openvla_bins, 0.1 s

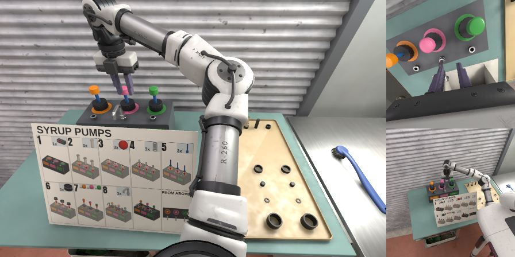R -223 -125 589, 0 73 68, 99 9 -10, 28. Base. Camera 567, 0 -72 -69

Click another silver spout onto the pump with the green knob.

146 127 131 128 139 138 65 128 128 128
